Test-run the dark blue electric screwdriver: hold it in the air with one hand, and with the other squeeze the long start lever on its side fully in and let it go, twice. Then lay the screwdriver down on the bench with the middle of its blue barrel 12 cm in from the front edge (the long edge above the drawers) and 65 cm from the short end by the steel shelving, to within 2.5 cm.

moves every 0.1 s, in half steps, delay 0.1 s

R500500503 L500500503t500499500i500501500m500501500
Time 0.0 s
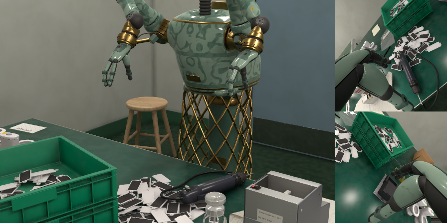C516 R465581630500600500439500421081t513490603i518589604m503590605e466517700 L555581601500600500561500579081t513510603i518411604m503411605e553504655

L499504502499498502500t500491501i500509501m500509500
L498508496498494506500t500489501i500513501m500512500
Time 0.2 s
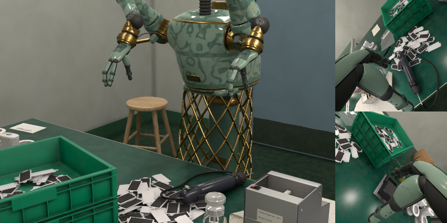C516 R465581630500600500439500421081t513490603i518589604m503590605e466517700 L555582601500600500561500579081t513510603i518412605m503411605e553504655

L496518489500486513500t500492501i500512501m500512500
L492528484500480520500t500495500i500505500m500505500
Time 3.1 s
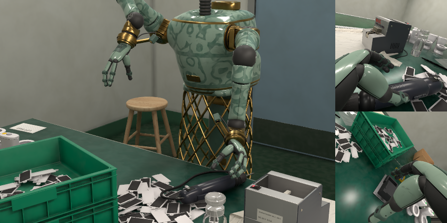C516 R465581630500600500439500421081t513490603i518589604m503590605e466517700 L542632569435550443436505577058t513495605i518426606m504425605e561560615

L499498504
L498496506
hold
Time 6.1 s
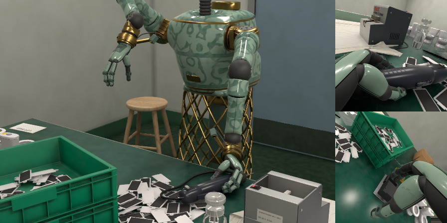C516 R465581630500600500439500421071t513498605i518581605m503581605e466517700 L539643567435550443436505577035t513485605i518437606m504440606e559572618

Lt503468489i499522493m500510496
L500496503t504465486i499524492m500512495
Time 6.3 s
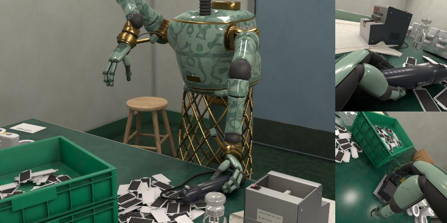C516 R465581630500600500439500421071t513498605i518581605m503581605e466517700 L539643567435550443436505577033t513484605i518438605m504440605e559572618

L500490503t504465486i499526491m500514495
L502476504
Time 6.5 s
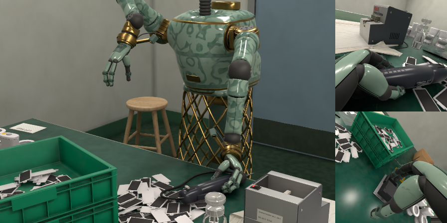C516 R465581630500600500439500421071t513498605i518581605m503581605e466517700 L539643567435550443436505577031t513482604i518438605m503440605e559571618

L501458506
L496446509498504499500
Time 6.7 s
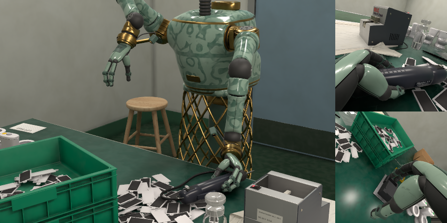C516 R465581629500600500439500421071t513498605i518581605m503581605e466517700 L539641567435551443436505577031t512482604i518438605m503440605e559569617

L486440515498512499500
R500500507 L478442526499520502500
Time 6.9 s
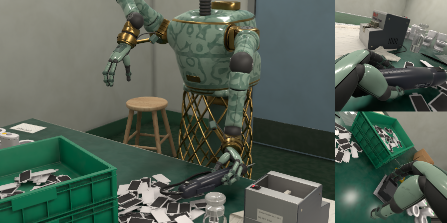C516 R465581629500600500439500421071t513498605i518581605m503581605e466517700 L539635568435551444437505577031t510483604i518439605m503441605e559564616

L469454534499528502500
L461466538499532502500
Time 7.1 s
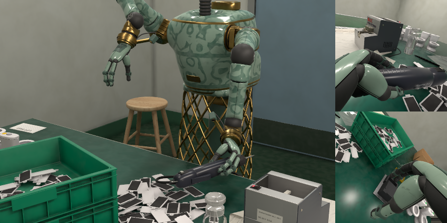C516 R465581630500600500439500421071t513498605i518581605m503581605e466517700 L536629570431551449443505582031t510483604i519439605m503441605e560557615

L460472540499534502500t508464486i498524492
R500502503 L459476541499536502500
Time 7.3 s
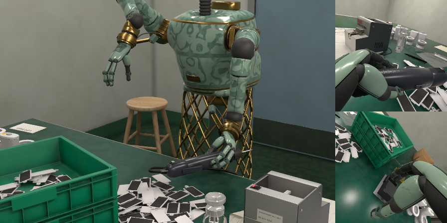C516 R465581630500600500439500421071t513498605i518581605m503581605e466517700 L531626574425551457453505588031t509483604i519439605m503441605e560554615

R503506500498498499500 L459478541499536502500
R508514496496496492500 L459482541499536502500t509464486e481488505
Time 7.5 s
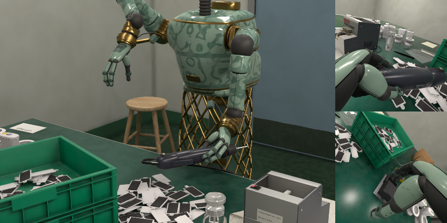C516 R465581630500600500439500421071t513498605i518581605m503581605e466517700 L527623579420551468466506594031t510483604i517439605m502441605e559551616

R512524491494494488500 L459486541502536501500e484492505
R513536482493492482500 L457488543502534501500e486494505
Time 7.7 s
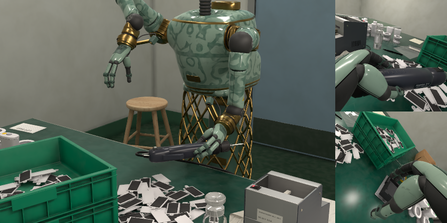C516 R466583629503600499440501420071t513498605i518581605m503581605e465518700 L522621583416551479479506598031t510483604i516439605m502441605e557550616

R518544476491490478500 L459490541499534502500
R521550476490488477500 L457492540499536502500
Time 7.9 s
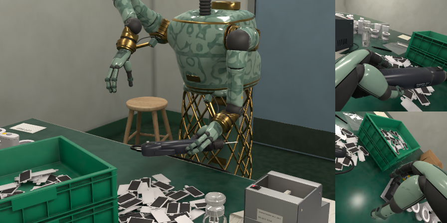C516 R468586626509600497443503418071t513498605i518581605m503581605e463521698 L517620588414551491493505600031t511483605i516439605m502441605e556548617

R522550474490488477500 L457494540502536501500
R525548474490490480500 L459496541502536501500
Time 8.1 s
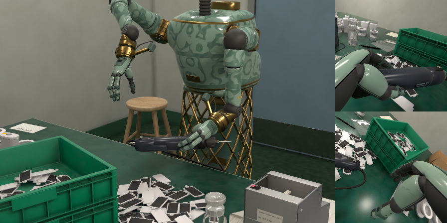C516 R470592623518598494447505415071t513498605i518581605m503581605e461525696 L512620593414551503507505600031t512483605i516439605m502441605e554548617

R528546476492492484500 L459496541499536502500
R527542481494494491500 L460496540499534502500
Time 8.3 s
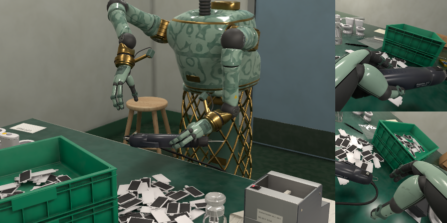C516 R473597619526596492451506413071t513498605i518581605m503581605e460531693 L507620597415551515520505598031t512483605i516439605m502441605e553548618

R527536485 L462496537500530503500
R523526490498500499500 L470496530502524501500
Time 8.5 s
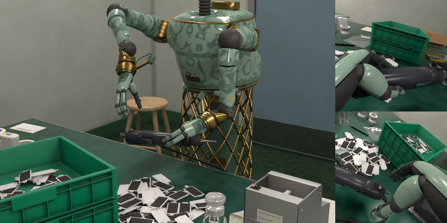C516 R476602616531595491453507412071t513498605i518581605m503581605e460535690 L502620602418551526533505594031t512483605i516439605m502441605e550548619

R516516495 L480496523502516501500
R508508499 L489496514500510500500
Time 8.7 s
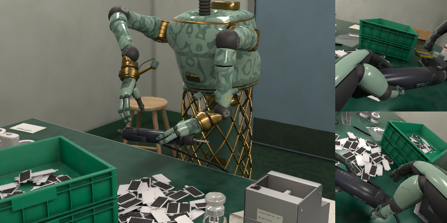C516 R479605614531595491454507412071t513498605i518581605m503581605e462537687 L499620605421551534543505590031t512483605i516439605m502441605e549548619

R504504505
L499496504500500503500
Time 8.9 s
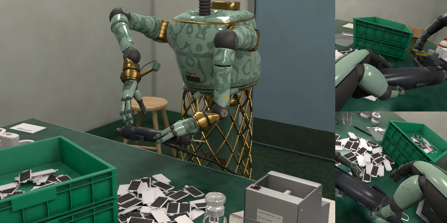C516 R480606613531595491453507412071t513498605i518581605m503581605e463538686 L497620607423551538546505588031t512483605i516439605m502441605e548548620

hold
hold
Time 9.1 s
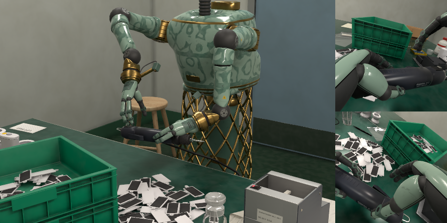C516 R480607613531595491453507412071t513498605i518581605m503581605e463538686 L497620607422550538547505588031t512483605i516439605m502441605e548549620

hold
hold
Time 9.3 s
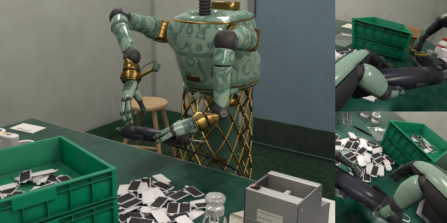C516 R480607613531595491453507412071t513498605i518581605m503581605e463538687 L497620607422550538546505588031t512483605i516439605m502441605e548549620

R503500510
R503500512
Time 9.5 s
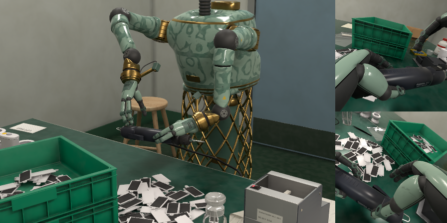C516 R480607613531595491453507412071t513498605i518581605m503581605e463538687 L497620607422550538546505588031t512483605i516439605m502441605e548549620

hold
hold
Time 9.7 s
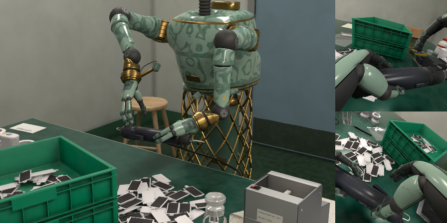C516 R480607614531595491453507412071t513498605i518581605m503581605e462537687 L497620607422550538546505588031t512483605i516439605m502441605e548549620

hold
R505510504 Lt506464485m502512496
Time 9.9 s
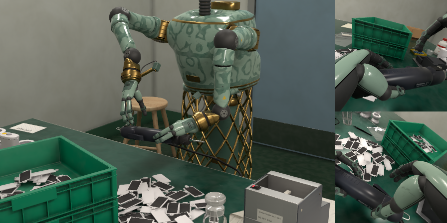C516 R480607614531595491453507412071t513498605i518581605m503581605e462537687 L497620607422550538546505588031t512483605i516439605m502441605e548549620

R506522502500498497500
R510532500
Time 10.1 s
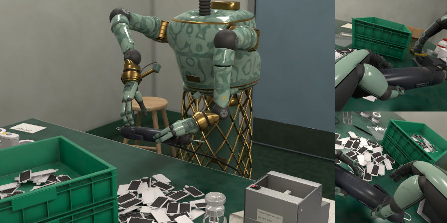C516 R480608614531595491454507412071t513498605i518581605m503581605e463538686 L497620607422550538546505588031t512483605i516439605m503441605e548549620

R511540498500498497500
R514540501
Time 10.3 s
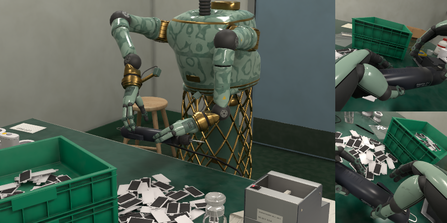C516 R481612613533594491454507411071t513498605i518581605m503581605e463540685 L497620607422550538546505588031t511483605i516439605m503441605e548549620

R513534502
R511526506497500500500
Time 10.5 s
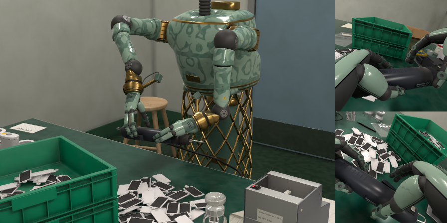C516 R483617612533594491455508411071t513498605i518581605m503581605e464544683 L497620607422550538546505588031t511483605i516439605m503441605e548549620

R508518506
R505508506
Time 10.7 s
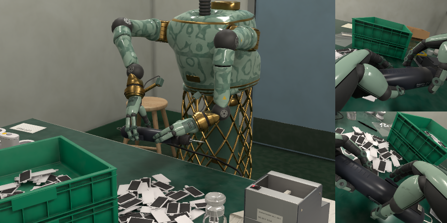C516 R483619612533594491455507411071t513498605i518581605m503581605e464546682 L497620607422550538546505588031t511483605i516439605m503441605e548549620

hold
hold
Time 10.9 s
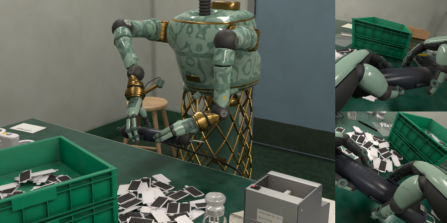C516 R484620612533594491455507411071t513498605i518581605m503581605e465547682 L497620607422550538546505588031t511483605i516439605m503441605e548549620

Rt500507500i500491500m500492500
Rt500511500i500487500m500488500
Ri500487500m500488500
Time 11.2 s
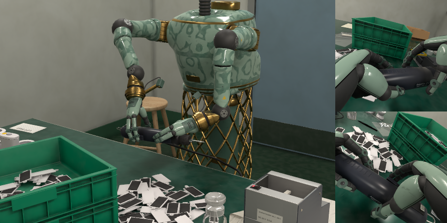C516 R484620612533594491455507411064t513501605i518577605m504578605e465547682 L497620607422550538546505588031t511483605i516439605m503441605e548549620

Rt500509500i500488500m500488500
Rt500505500i500501500m500495500
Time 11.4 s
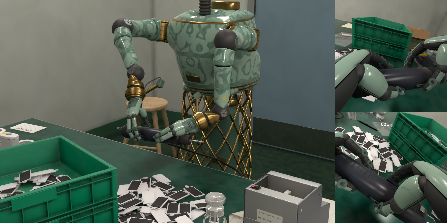C516 R484620612533594491455507411051t513507605i518571605m504570605e465547682 L497620607422550538546505588031t511483604i516439605m504441605e548549620

Rt500499500i500499500m500500499
Rt501514499i500491499m500497499
Rt502527495i499480497m500491498
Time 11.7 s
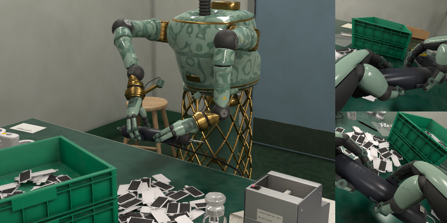C516 R484620612533594491455507411051t513507605i518571605m503569606e465547682 L497620607422550538546505588031t511483604i516439605m504441605e548549620

Rt503537491i499475495m500487498 Lt508464485m500512496
Rm500488497 L502498504
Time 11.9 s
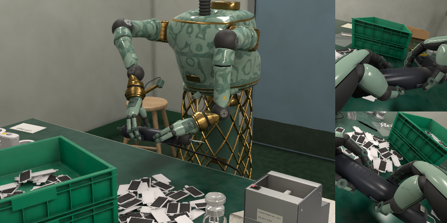C516 R484620612533594491455507411047t513509605i518569605m503568605e465547682 L497620607422550538546505588031t511483604i516439605m504441605e548549620

Rt504536488i499475493m500485496
hold
